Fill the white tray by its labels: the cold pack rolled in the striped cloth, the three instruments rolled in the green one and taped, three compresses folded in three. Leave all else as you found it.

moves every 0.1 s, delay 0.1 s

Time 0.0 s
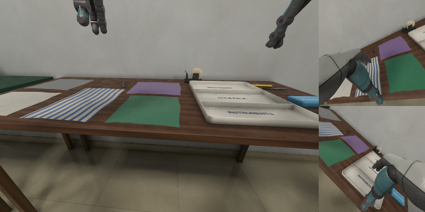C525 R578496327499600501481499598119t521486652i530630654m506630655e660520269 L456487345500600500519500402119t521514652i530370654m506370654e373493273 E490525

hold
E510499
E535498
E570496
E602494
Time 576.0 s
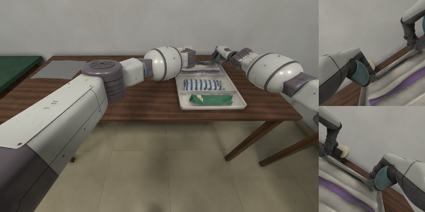C549 R597614460494584554490446584000t522550653i531564655m505560654e630569300 L545614458505584554492554416000t521454653i526439654m506442653e455563330 E500549

R500507489502500500500 L500508490501500500500
R501507490t501512496e506508490 L500507490502500500500
R500508489502500500500 L500506490502500500500
R500506490 L500506490502500500500
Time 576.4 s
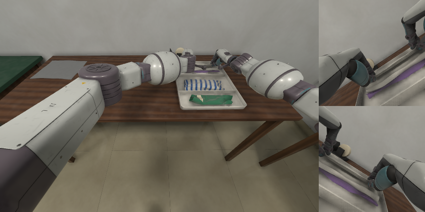C549 R597617456494583556490444582000t522549653i530563655m506560654e633574295 L545617454505583556492556417000t521454653i526439654m506442653e451566330 E500549

R500507490502500500500t501513496i499490496 L499507491502500500500
R500503493t501512496 L500505493
R500503495t501513496 L500503495501500500500
R501501498501500500500t501512496
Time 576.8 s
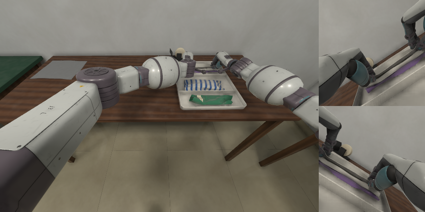C549 R597619452494581558490442581000t521549653i530564655m506560654e634579291 L545620450505581558492558419000t521454653i526439654m506442653e449569329 E500549

hold
hold
R500500500
hold
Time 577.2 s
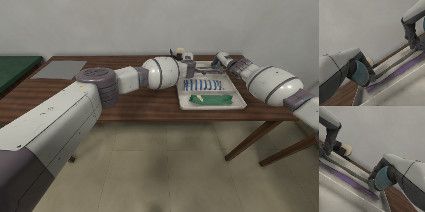C549 R597619452494581559491441580000t521549653i530564655m506560654e635580290 L545620450505581558492558419000t521454653i526439654m506442653e448569329 E500549

hold
Rt501510497i500492497m501498499 Lt503479492i503514494m501503497
R500499501t501507498i500495498m500501500 L500499501t502485496i503508497m500499499
R500498502t500500499i500503499m500507500 L500498502t500497499i502495500m500490501
R499497502t500501500i500502500m500505501 L500497502t499498500i501494500m500492501
R499497501t500497500i499504499m500508500 L500497501t499502500i501491499m500489501
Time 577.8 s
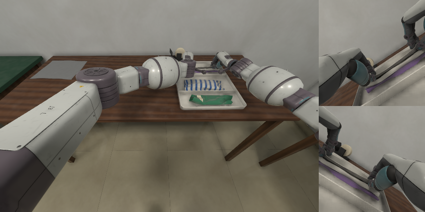C549 R597619452494581559491441580000t521549653i530565655m506563654e634580291 L545619450505581558492558419000t522453653i529437655m506438653e448569329 E500549

Rt501498500m500504500 L501497500t500502501m500495501
R500498499t501494500i500506499m500506500 L501498499t500505501i500493500m500495501
R500498498t500498500i500502500m500501500 L500498498t501503500i500498500m500498500
R500497496t500496500i500504500m500504500 L500498496t501505500i500496501m500495500
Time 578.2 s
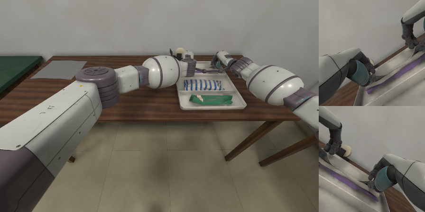C549 R597618452494581558490441580005t521545653i530571654m506571654e634579291 L545618450505581558492558419007t521455653i530427654m506428655e448568329 E500549

R500498494t500498500m500502500 L500498494t500501500i500500501m500499500e495497501
R500498492t500495500i500505500m500506500 L500498492t500504500i500497500m500496500e494496501
R500497492t500498500i500501500m500502500 L500497492t500502500i500499500m500499500
R499494492t500496500i500504500m500504500 L501495492t500505500i500496500m500495500
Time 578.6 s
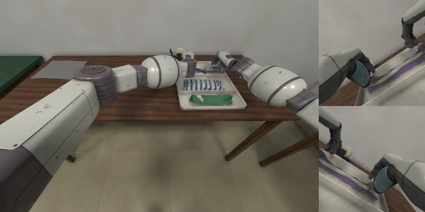C549 R597617450494581558491441580013t521542653i530575654m506575654e636580289 L545617448505581558492559419013t521459653i530425655m506425655e446567330 E500549

R500493492t500498500i500502500m500501500 L501493492t500501500i500499500m500499500
R500490493t500495500i500505500m500505500 L500489493t500504500i500496500m500496500
R500488495t500493500i500507500m500507500 L500488495t500506500i500494500m500494500
R499490497t500492500i500508500m500508500 L500491497t500508500i500492500m500493500
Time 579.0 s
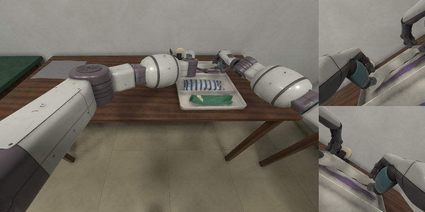C549 R597614447494581559491441580020t521538653i530578654m506578654e639579286 L545614445505581558492559419021t521462653i530422655m506421655e444566330 E500549

hold
hold
Lm500499500
R500499500 L500498500m500499500
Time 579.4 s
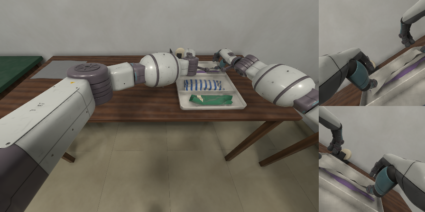C549 R597612446494581559491441580033t521531653i530585654m506585654e640578286 L546612444505581558492558419034t521469653i530415655m506415655e443565330 E500549

R497491499497500500500 L497491498498500500500
R493482497495500500500t500499500i500501500m500501500 L493482497495500500500t500501500i500499500m500499500e490483503
R487472495492500499500 L487472495491500500500e485473505
R480471492488500499500t500498500m500502500 L480469493489500501500t500501500m500499500
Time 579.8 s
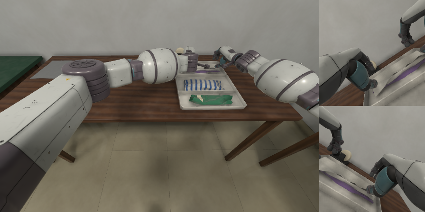C549 R595607445494583555491445583034t521531653i530586654m506586654e640574286 L544608443505584555492555417035t521470653i530414655m506414655e441563330 E500549

R472476492487499499500m500501500e497469516 L472477493487500502500
R464487493486499498500i500501500m500501500 L466488493486500502500t500501500i500499500m500499500
R457495495486500498500 L459495495486500501500e468484498
R452497496486500498500t501499500m500501500 L454497496486500501500t500502500m500499500e465485496
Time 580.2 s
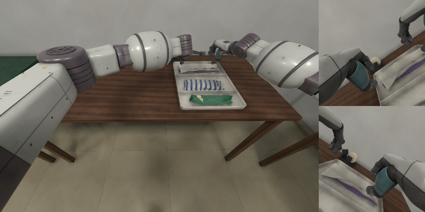C549 R583600442496592539489461591037t521529653i530587654m506587654e639563293 L532600440503592539492539408037t521470653i530413655m506413655e431553332 E500549

R448497496487500498500i500501500 L450497496486500501500e465487495
R446496496487500498500m500501500 L448497496486500501500i500499500m500499500e465490493
R446498496487500498500t500499500 L448497496487500501500e467490493
R447498497487500499500 L448498497487500501500e469489492
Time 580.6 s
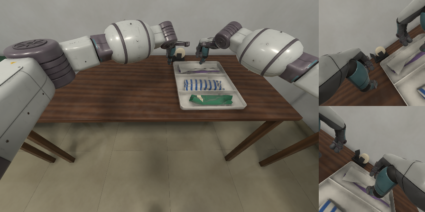C549 R564599439498597523489476597039t521529653i530588654m506588654e629559304 L514599437502597523491523403039t521472653i530413655m506413655e417548329 E500549

R449500497487500499500 L450500497487500501500
R451501497488500498500 L451500498488500501500
R452502497489500498500e461491526 L452503498488500502500
R452504498490500499500e460492524 L452504498489500502500
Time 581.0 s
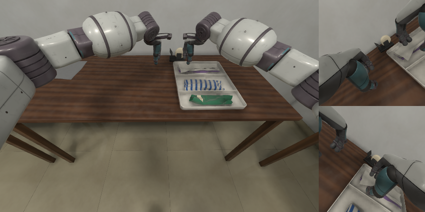C549 R543599437499600506488494599039t521528653i530588654m506588654e614556315 L493599435501600506491506401040t521472653i530412655m506412655e405545326 E500549

R452504499490500499500e458493522 L452504498489500501500
R453507498490500498500e456496521 L452505498489500501500
R455507498490500498500e455497519 L454507499490500501500
R459507499491500499500e458497516 L458507499491500501500
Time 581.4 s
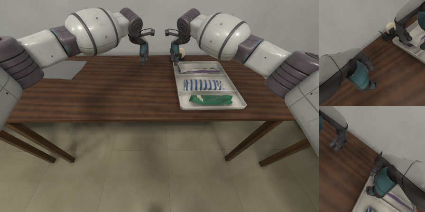C549 R523601435501600491488509599039t521528653i530588654m506588654e597554324 L473601433499600490491490401040t521472653i530412655m506412655e397544323 E500549

R468504500493500499500 L467505499493500501500
R479504499495500499500 L478504499495500501500
R489502500 L489502500
R497501500 L496501500499500500500
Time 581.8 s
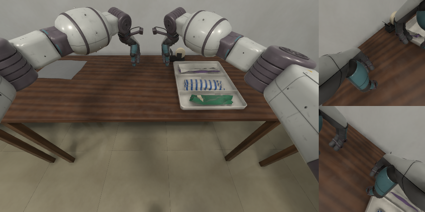C549 R510603434503598480489520597039t521528653i530588654m506588654e582552329 L459603432498598480491480402040t521472653i530412655m506412655e394545321 E500549

hold
hold
hold
B500501500
B500503500
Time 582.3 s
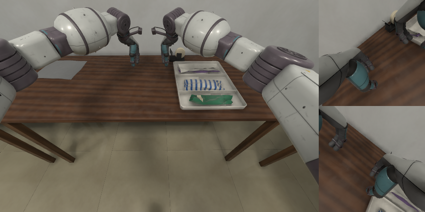C549 R509603434503598479489521597039t521528653i530588654m506588654e581552330 L458603432499598479491479403040t521472653i530412655m506412655e394545321 E500549

B500505500
B500507500
B500509500
B500512500
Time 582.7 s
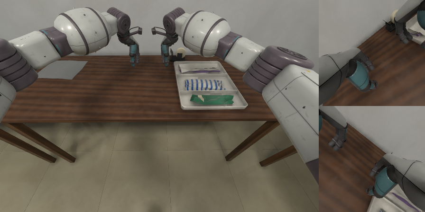C549 R509603434503598479489521597039t521528653i530588654m506588654e581552329 L458603432498598479491479403040t521472653i530412655m506412655e393545321 E500549

B500514500
B500516500
B500517500
B499519500
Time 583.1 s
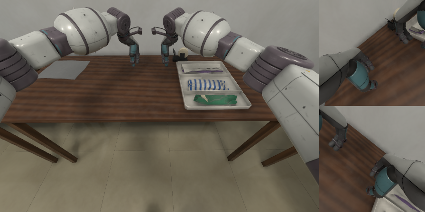C549 R509603434503598479489521597039t521528653i530588654m506588654e581552329 L458603432498598479491479403040t521472653i530412655m506412655e393545321 E500549

B499521500
B500524500
B500525500
B500527500
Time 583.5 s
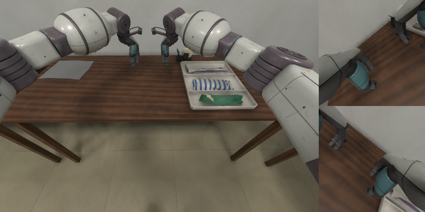C549 R509603434503598479489521597039t521528653i530588654m506588654e579552330 L458603432498598479491479403040t521472653i530412655m506412655e392545321 E500549

B499528501
B500530500
B500532500
B500533500
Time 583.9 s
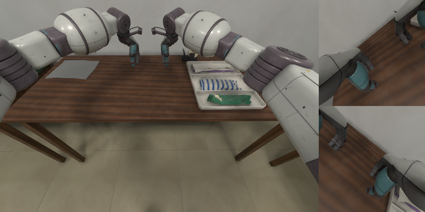C549 R509603434503598479489521597039t521528653i530588654m506588654e581552329 L458603432498598479491479403040t521472653i530412655m506412655e393545321 E500549

B499534501
B499536500
B499537500
B500538500
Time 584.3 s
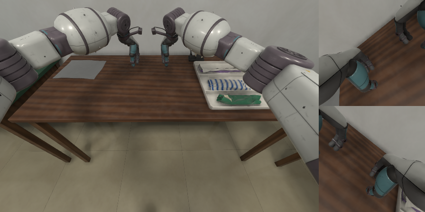C549 R509603434503598479489521597039t521528653i530588654m506588654e581552329 L458603432498598479491479403040t521472653i530412655m506412655e393545321 E500549

B500539501
B500540500
B499540500
B499541500
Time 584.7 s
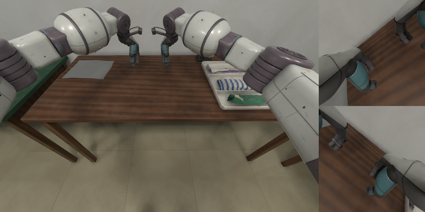C549 R509603434503598479489521597039t521528653i530588654m506588654e579552329 L458603432498598479491479403040t521472653i530412655m506412655e391545321 E500549

B499542500
B500542500
B500542500
B500543501
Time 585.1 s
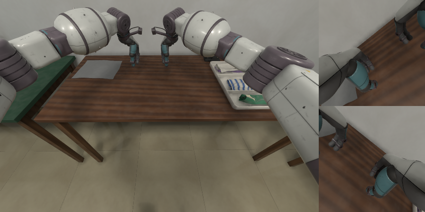C549 R509603434503598480489521597039t521528653i530588654m506588654e581552330 L458603432498598479491479403040t521472653i530412655m506412655e394545321 E500549

B499543500
B499543500
B499543500
B500543501
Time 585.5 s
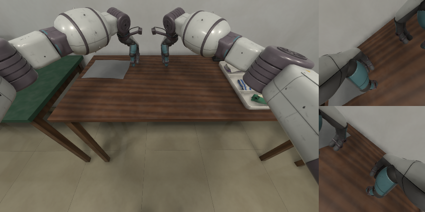C549 R509603434503598479489521597039t521528653i530588654m506588654e581552329 L458603432499598479491479403040t521472653i530412655m506412655e394545321 E500549

B500542500
B500542500
B499542500
B499541501
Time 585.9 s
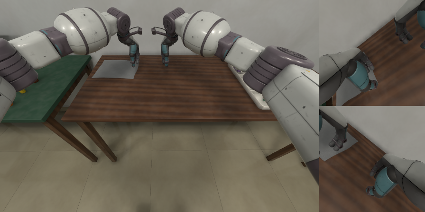C549 R509603434503598479489521597039t521528653i530588654m506588654e581552329 L458603432499598479491479403040t521472653i530412655m506412655e394545321 E500549

B499540500
B500539500
B500538500
B500537501
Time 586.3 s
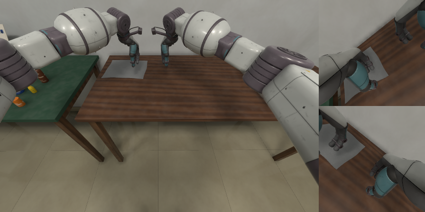C549 R509603434503598480489521597039t521528653i530588654m506588654e579552330 L458603432499598479491479403040t521472653i530412655m506412655e392545321 E500549

B499536500
B499535500
B499534500
B500533501
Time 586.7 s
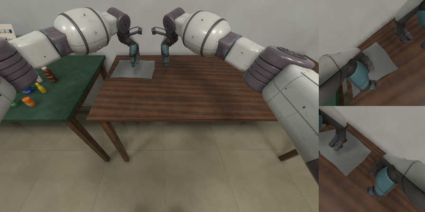C549 R509603434503598479489521597039t521528653i530588654m506588654e579552329 L458603432499598479491479403040t521472653i530412655m506412655e392545321 E500549

B500531500
B500529500
B500528500
B500526500
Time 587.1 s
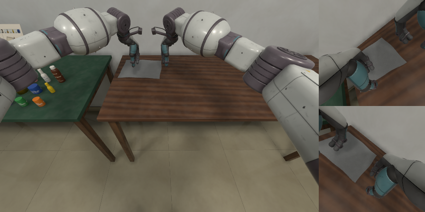C549 R509603434503598479489521597039t521528653i530588654m506588654e581552329 L458603432499598479491479403040t521472653i530412655m506412655e394545321 E500549

B500524500
B499522500
B499521500
B500519500
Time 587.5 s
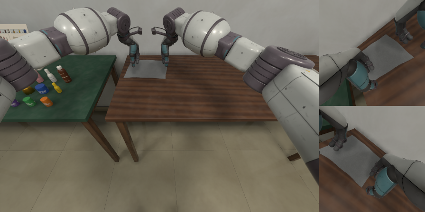C549 R509603434503598479489521597039t521528653i530588654m506588654e581552329 L458603432499598479491479403040t521472653i530412655m506412655e394545321 E500549

B500517500
B500514500
B500512500
B500510500
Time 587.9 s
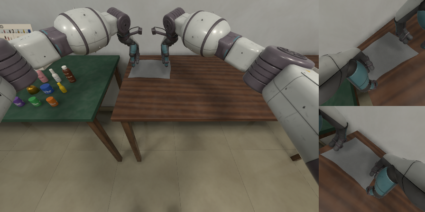C549 R509603434503598479489521597039t521528653i530588654m506588654e581552329 L458603432499598479491479403040t521472653i530412655m506412655e394545321 E500549

B500509500
B500506500
B500504501
hold
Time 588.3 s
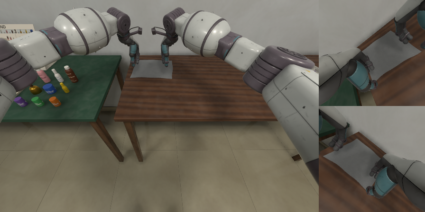C549 R509603434503598479489521597039t521528653i530588654m506588654e581552330 L458603432499598479491479403040t521472653i530412655m506412655e394545321 E500549

hold
hold
R500503500 L500503501
R500507501 L499507503
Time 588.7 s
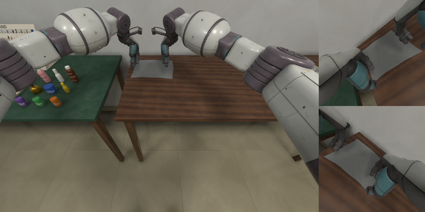C549 R509603434503598479489521597039t521528653i530588654m506588654e581552329 L458603432499598479491479403040t521472653i530412655m506412655e393545321 E500549

R500513501 L499513505
R500516502 L499516506
R500519502 L500519507
R500519502 L500519507
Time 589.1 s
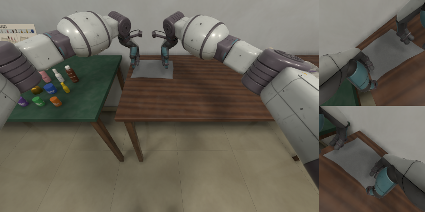C549 R509608435503598479489521597039t521528653i530588654m506588654e580555329 L457608434499598479491479403040t521472653i530412655m506412655e395547321 E500549

R499520501 L500521505500501500500
R499521500 L499521504
R499521500 L499521503
R500520501500501500500e499507499 L499520503e504506501
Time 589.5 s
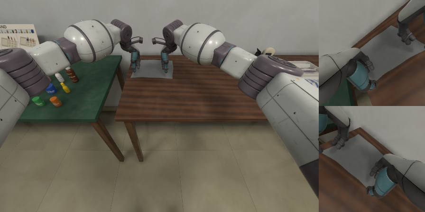C549 R509616435503598479489521597039t521528653i530588654m506588654e579559329 L457616436498598479490479403040t521472653i530412655m506412655e398552322 E500549

R500519500e499506499 L500520501
R500517500e498507499 L500518501
R500514500e499507498 L500514500
R500510500e500504499 L500510500
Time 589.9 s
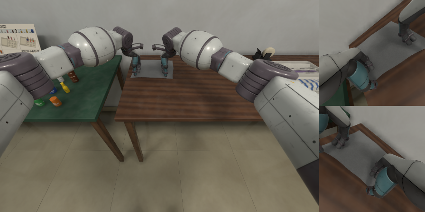C549 R509624435503598479490521597039t521528653i530588654m506588654e578562328 L457624437498598479490479403040t521472653i530412655m506412655e399555322 E500549

hold
hold
Li499499500
Ri500501501
